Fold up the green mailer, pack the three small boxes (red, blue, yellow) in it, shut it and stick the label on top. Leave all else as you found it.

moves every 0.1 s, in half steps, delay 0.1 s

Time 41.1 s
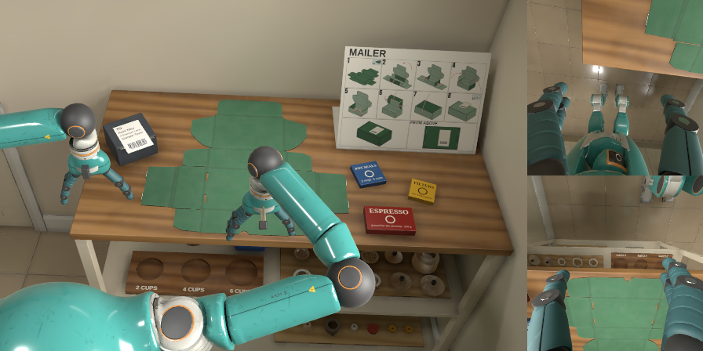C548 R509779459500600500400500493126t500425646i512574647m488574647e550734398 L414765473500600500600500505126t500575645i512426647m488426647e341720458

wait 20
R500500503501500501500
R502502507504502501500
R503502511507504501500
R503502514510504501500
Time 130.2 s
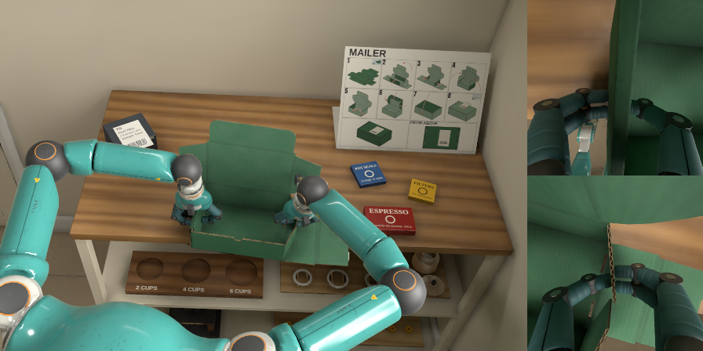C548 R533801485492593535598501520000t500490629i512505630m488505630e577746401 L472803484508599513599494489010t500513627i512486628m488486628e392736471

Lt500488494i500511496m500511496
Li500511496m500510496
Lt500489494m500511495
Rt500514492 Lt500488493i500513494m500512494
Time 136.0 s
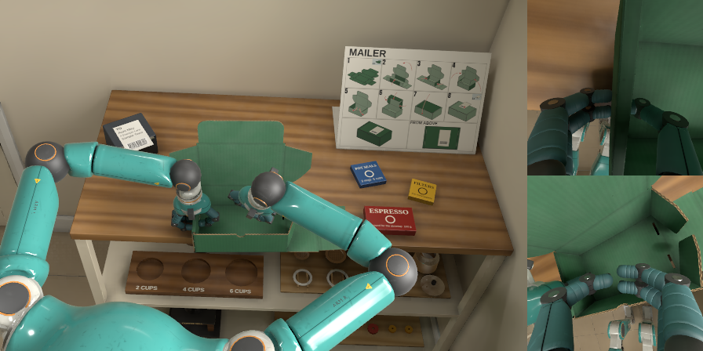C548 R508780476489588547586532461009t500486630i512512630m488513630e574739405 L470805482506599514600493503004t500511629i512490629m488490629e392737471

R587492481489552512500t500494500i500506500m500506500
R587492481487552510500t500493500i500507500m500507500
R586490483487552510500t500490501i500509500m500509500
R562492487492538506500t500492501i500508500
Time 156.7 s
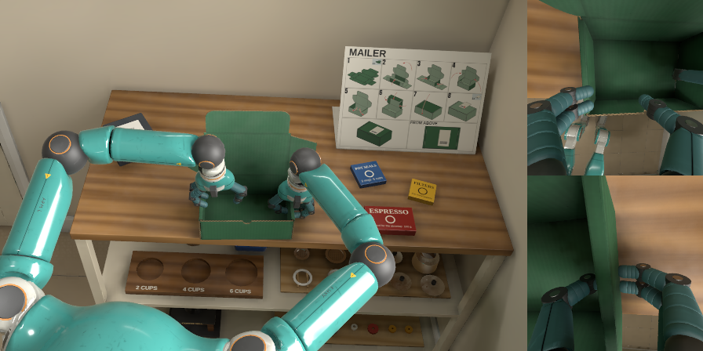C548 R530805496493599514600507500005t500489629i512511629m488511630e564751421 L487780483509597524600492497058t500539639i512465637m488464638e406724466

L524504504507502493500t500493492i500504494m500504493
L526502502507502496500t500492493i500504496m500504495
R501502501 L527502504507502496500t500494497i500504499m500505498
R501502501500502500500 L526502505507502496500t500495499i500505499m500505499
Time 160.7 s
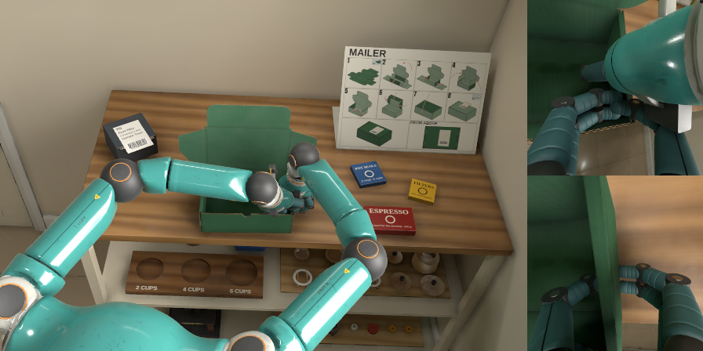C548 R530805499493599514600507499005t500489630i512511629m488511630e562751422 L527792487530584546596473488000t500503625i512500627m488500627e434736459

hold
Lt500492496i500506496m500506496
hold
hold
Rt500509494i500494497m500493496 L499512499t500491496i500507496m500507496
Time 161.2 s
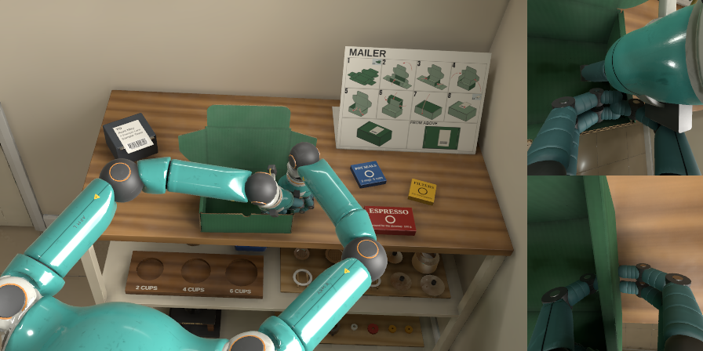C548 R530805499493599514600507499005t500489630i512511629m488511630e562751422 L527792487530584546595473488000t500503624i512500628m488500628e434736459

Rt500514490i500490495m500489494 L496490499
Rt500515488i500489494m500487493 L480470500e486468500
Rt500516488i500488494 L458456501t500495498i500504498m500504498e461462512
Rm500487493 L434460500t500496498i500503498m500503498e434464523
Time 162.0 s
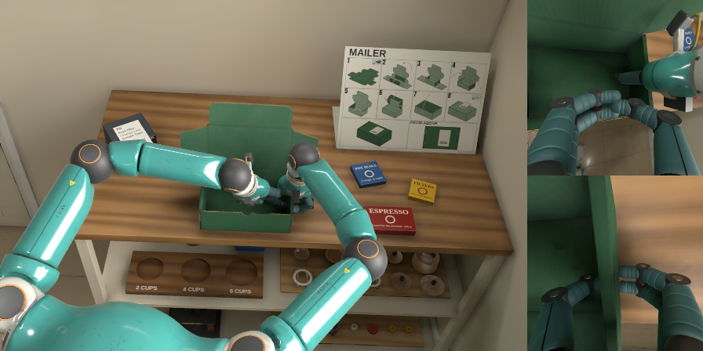C548 R530805499493599514600507499006t500488630i512511629m488511630e562751422 L511782488528585545596475487000t500503627i512499629m488499629e419727464

Rt500497499i500504500m500504500 Lt500496497i500504497m500504497
R500502500t500496500i500505500m500505500 Lt500499499i500501499m500501499
Rt500494500i500506501m500506501 Lt500501501i500499500m500499500
Ri500504501m500504500 Lt500503502i500498501m500497501
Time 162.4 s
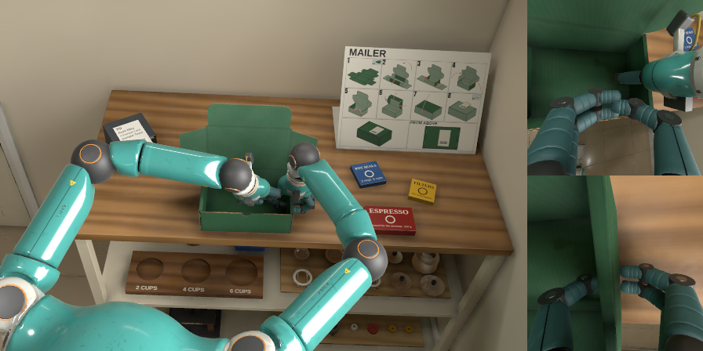C548 R530805499493599514600507498015t500484629i512515629m488516630e563751422 L511782488528585545596475487000t500503627i512498629m488498629e420727463

Lt500503502i500498501
Rm500501500 Lt500503501
hold
Li500499500
hold
Lm500501500
Lt500500501
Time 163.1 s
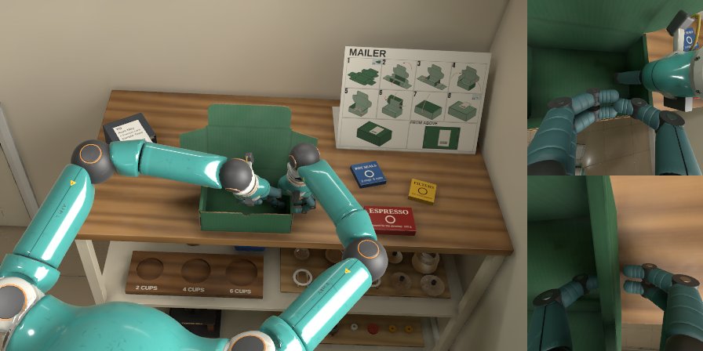C548 R530805499493599514600507498020t500481630i512517630m488518630e563751422 L511782488528585545596475487000t500506628i512497630m488497630e420727463

Lt500497499i500503499m500503499
Lt500495497i500505497m500505497
R499498499 Lt500499499i500502499m500501499
Lt500500501i500500501
R500498497 Li500500501
hold
Li500501499m500501500
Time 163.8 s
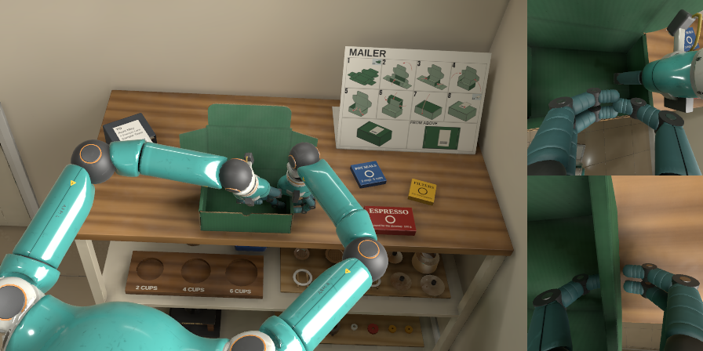C548 R530805498493599514600507499020t500481630i512517630m488518630e563751422 L511782488528585545596475487000t500506629i512497631m488497630e420727463

hold
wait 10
R500456494 L470480494499502501500
R500410489 L439462489496502504500
R498390484 L416464486493502507500
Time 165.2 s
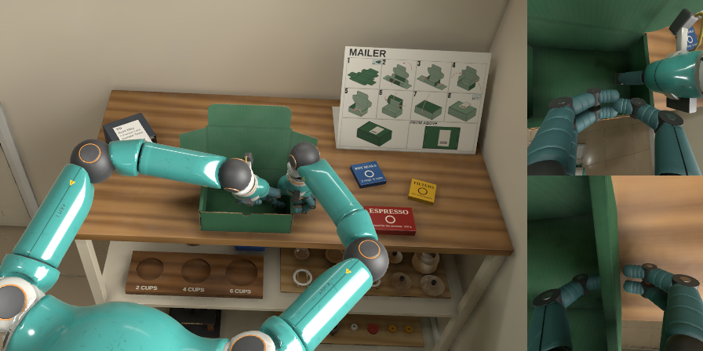C548 R530799498493599514600507498020t500481630i512517630m488518630e563747421 L507780487527585544596476487000t500506629i512497630m488497630e414724464

R504400484500502500500t500497500i500504500m500503500 L406484482492504509500
R527422487500514497500e503456489 L403494482489504509500
R546448489500526497500t500497500i500504500m500504500 L401496482489504509500
R561476492500534497500t500495500i500505500m500505500 L399496481490504510500
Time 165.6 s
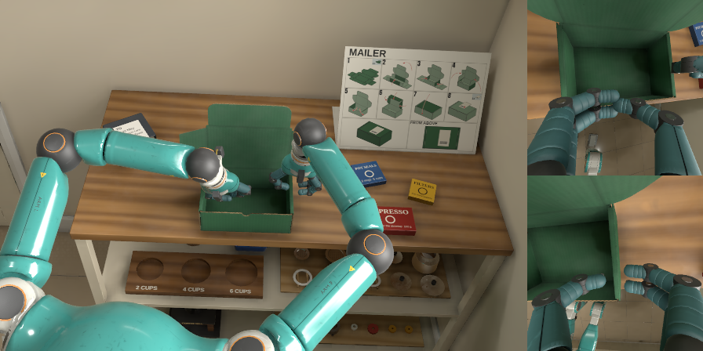C548 R534779495495599515599506492025t500478629i512520630m488520630e564738418 L487776483524589538597480486000t500506629i512497630m488497630e395721466

R566498494500538497500t500497500i500503500 L399496481490504510500
R566506497500540497500t500493501i500507500m500507500 L401496482490504510500e415492488
R564506497500538497500t500497500i500503500m500503500 L401496482490504510500e415492482
R565504496500538494500t500492501i500508501m500508501 L402496481489504509500e416496478
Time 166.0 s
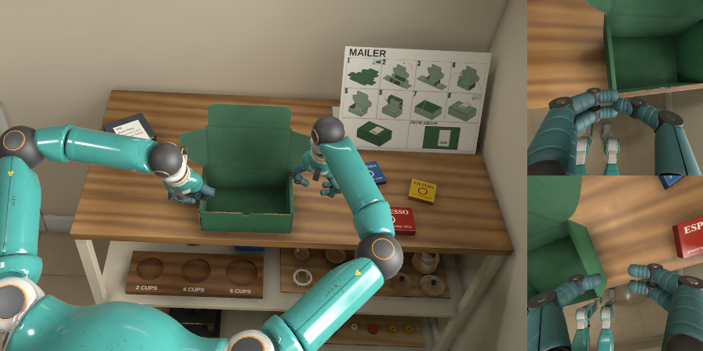C548 R548778493501599516593505464035t500473630i512525630m488526630e567738414 L465775480519593532598486483000t500506629i512497630m488497630e376720464

R565506496500538494500t500498499i500502500m500502500 L402494481489504509500
R566506497501540496500t500493504i500509506m500509506 L401494482490504510500
R565506496501540496500t500498502i500502500m500502500 L401496482490502510500
R565506496501538496500t500494506i500509509m500509509 L403496482492502509500
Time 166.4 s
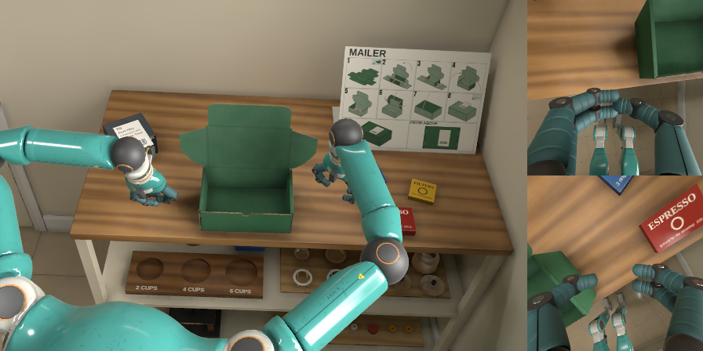C548 R562779492509599515579502438048t500468631i512532633m488532633e569738412 L443773476514596525598491481000t500506629i512497630m488497630e358721458

R565504496501538496500t500496504i500505504m500505504 L403496482492504509500
R565504496501538496500t500490511i500507511m500507511 L402494481489504509500
R565506496500538497500t500495506i500502502m500502502 L401494482489504509500e425508442
R568506496500538497500t500489508i500508507m500508507 L401494482490504510500
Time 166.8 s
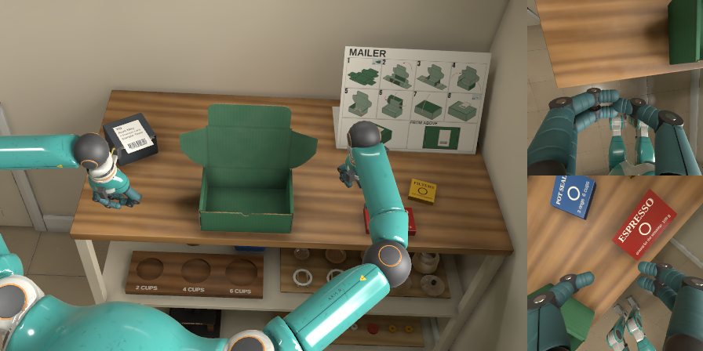C548 R576780491515598512558501419063t500460640i512540641m488540641e570738412 L422772472509598519598495479000t500506629i512497630m488497630e341724447

R565506496500538494500t500499501i500501501m500501501 L409494482492504509500
R562508496500540494500t500495503i500509505m500509505 L445498488494502506500
R557510499501538496500t500489501i500511502m500511502 L482500496
R550520500501538496500
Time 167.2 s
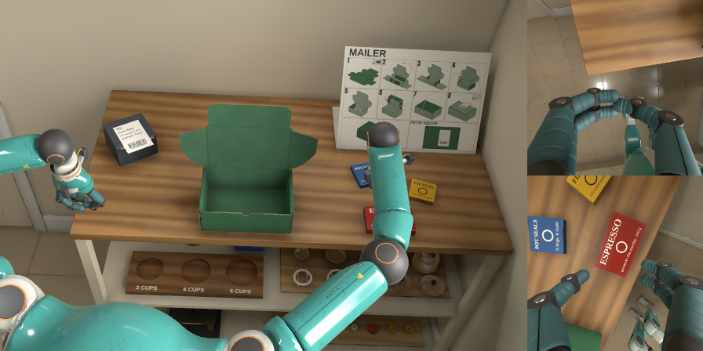C548 R590782490521598506532499405075t500454644i512546645m488546645e568739414 L406772469504599514597499477000t500506629i512497630m488497630e332726439

R540532499501538496500t500496501i500503501m500503501 L501500501
R521546498501538496500t500493500i500507500m500507500
R508554500501536496500
R501538501500522497500m500505500
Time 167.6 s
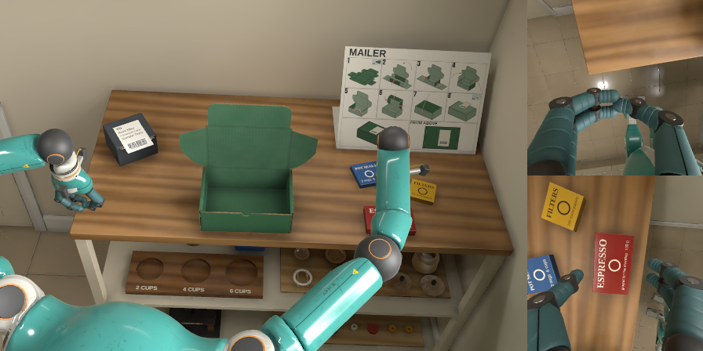C548 R597790489525597501504500400094t500444646i512555647m488555647e566743417 L406772469504599514597499477000t500506629i512497630m488497630e333726439

hold
hold
hold
hold
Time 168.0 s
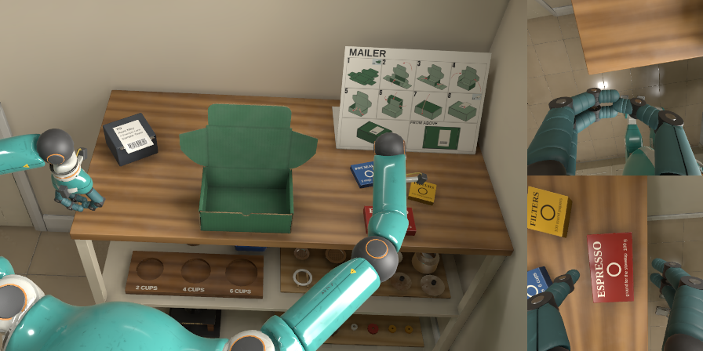C548 R597793489525597499498500400102t500440645i512559647m488559647e566744418 L406772469504599514597499477000t500506629i512497630m488497630e333726439

hold
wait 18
R497526503
R496550507
R497556506
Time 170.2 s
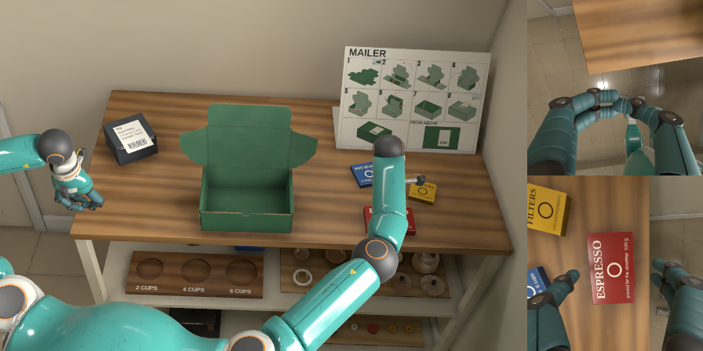C548 R597798490525597499498499400102t500440645i512559647m488559647e566746418 L406772469504599514597499477000t500506629i512497630m488497630e333726439

R497544503
R497526500
R500510500
hold
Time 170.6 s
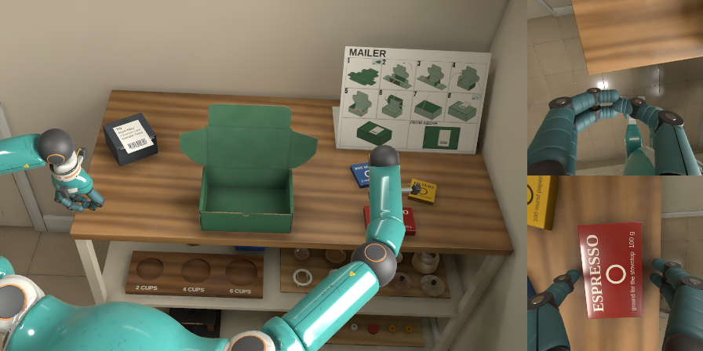C548 R597804490525597499498500400102t500440645i512559647m488559647e566749418 L406772469504599514597499477000t500506629i512497630m488497630e333726439

Rt500506500i500496500m500496500
R500500500t500514500i500488500m500488500
Ri500488500
Ri500488499m500488500
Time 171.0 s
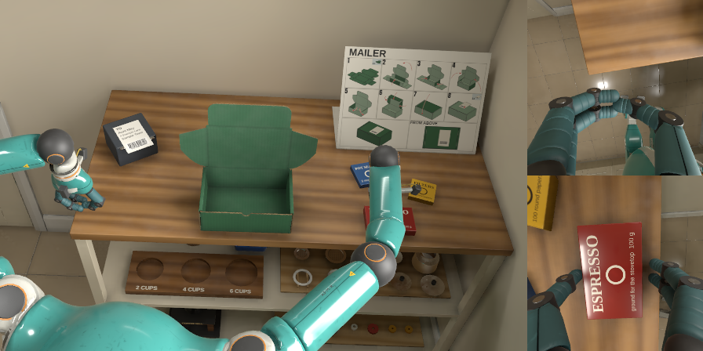C548 R597804490525597499498499400084t500450645i512550647m488551647e566749418 L406772469504599514597499477000t500506629i512497630m488497630e333726439

Rt500495500i500499500m500499500
Rt500502501i500495501m500494501
Rt500512500i500489500m500489500
Rt500524498i500480499m500481499
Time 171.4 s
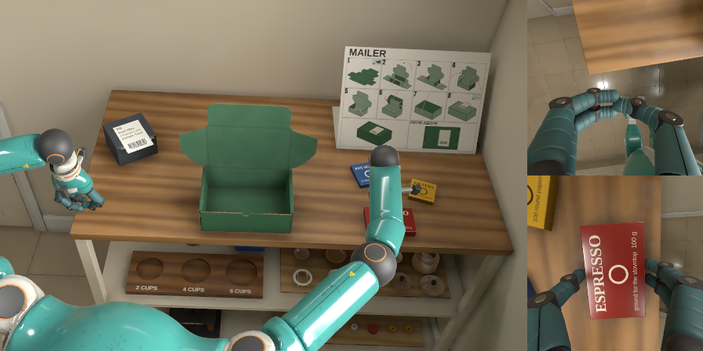C548 R597804490525597499498499400077t500452646i512545647m488546647e566749418 L406772469504599514597499477000t500506629i512497630m488497630e333726439

Ri500482498m500482498
Rt500523497i500480497m500481498
Ri500480496m500481498
Rt500522497i500481497m500482498
Rt500520497i500483497m500484498
Rt500519498i500484498m500485499
Rt500518498i500485498m500486499
Rt500517498i500486498
Rm500487499
Rt500516498i500487498
Rt500516499
Rt500515499m500488499
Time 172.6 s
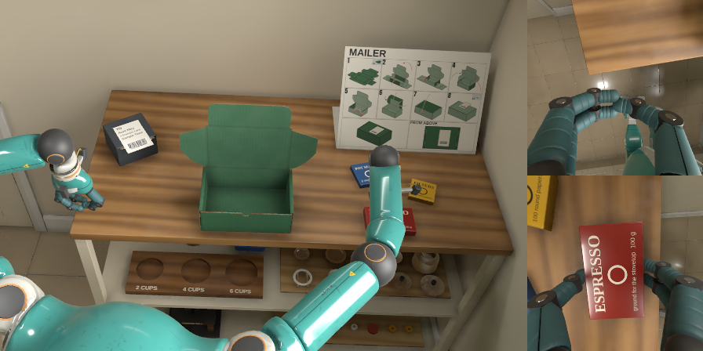C548 R597804490525597499498499400074t500453645i512544646m488544646e566749418 L406772469504599514597499477000t500506629i512497630m488497630e333726439

R500474500
R500430500
R490402502501496499500
R472400501501486499500
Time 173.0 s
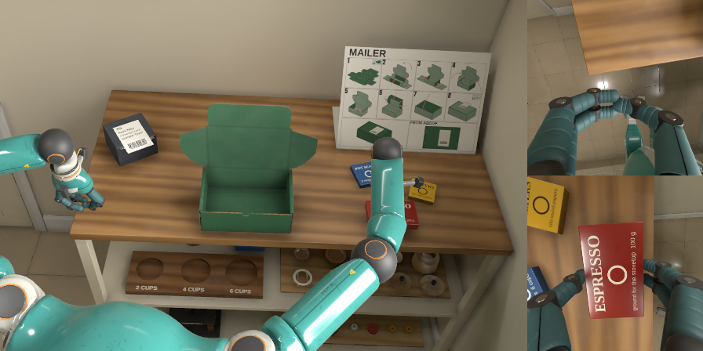C548 R596792491526597500499500400074t500453645i512543646m488544646e565744418 L406772469504599514597499477000t500506629i512497630m488497630e333726439

R445422503500474500500
R417454503500460500500t500515499i500488499m500489499
R400476504500452500500e514482480
R397484504499450501500e507486487
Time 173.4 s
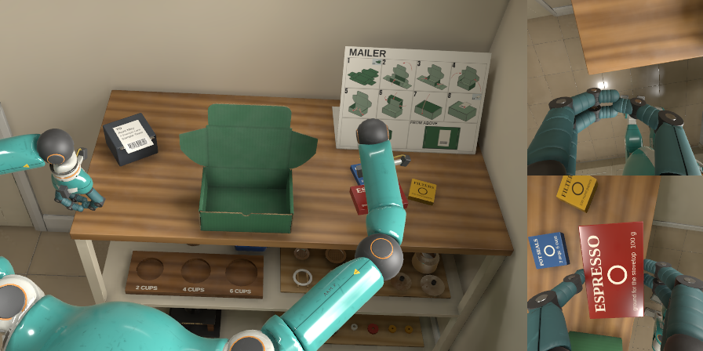C548 R580780492525596507526500403074t500453645i512543646m488544646e567738414 L406772469504599514597499477000t500506629i512497630m488497630e333726439

R394488504499450501500e500488497
R394490504499450501500
R397490504500450500500
R394492504500448500500
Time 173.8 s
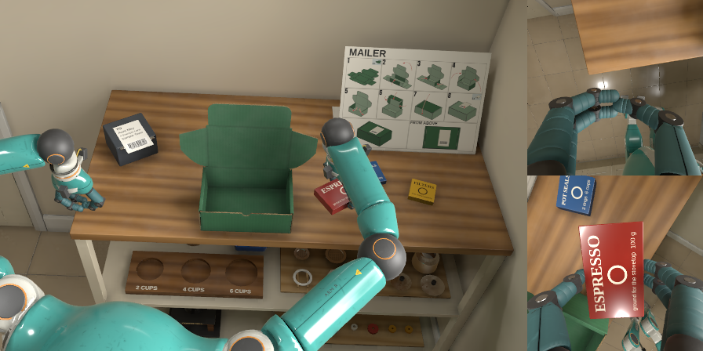C548 R557778493521597515560500420074t500453645i512544646m488544646e567736414 L406772469504599514597499477000t500506629i512497630m488497630e333725439

R394496504500448500500
R395500505500450503500
R394502504500450503500
R395502502500450500500
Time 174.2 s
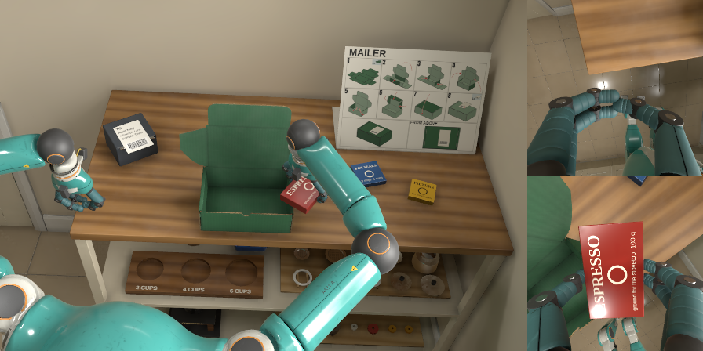C548 R534778494513597522585500448074t500453645i512544646m488544646e563736419 L406772469504599514597499477000t500506629i512497630m488497630e333725439

R394502504500450500500
R394502504500450500500
R397502504500450500500
R398502502500450503500e464500529
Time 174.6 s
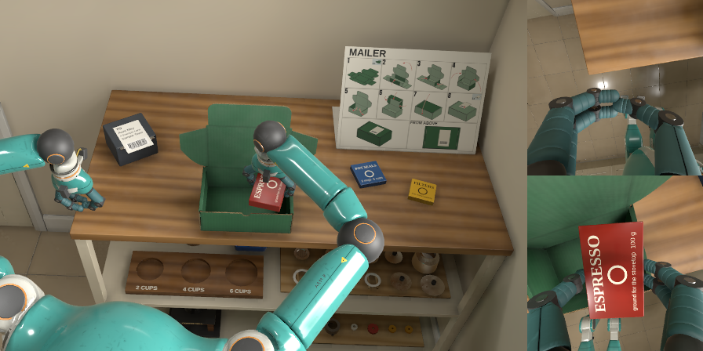C548 R511778495505597525599499484074t500453645i512544646m488544646e556737426 L406772469504599514597499477000t500506629i512497630m488497630e333725439

R424502502500462503500e471498522
R465502502
hold
hold
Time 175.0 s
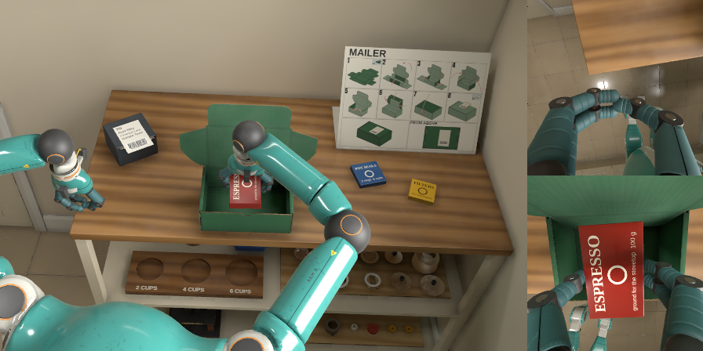C548 R501779496500597526600500500074t500453645i512544646m488544646e552737429 L406772469504599514597499477000t500506629i512497630m488497630e333726440

R501498499500500500500
hold
hold
R500500500
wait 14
R502516516500502500500
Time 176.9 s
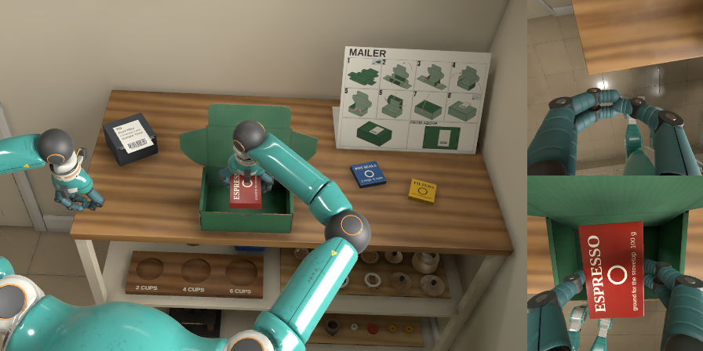C548 R501779496500597526600500500074t500453645i512544646m488544646e552737429 L406772469504599514597499477000t500506629i512497630m488497630e333726439

R505534530500504500500
R503550523
R500556508
R500560500
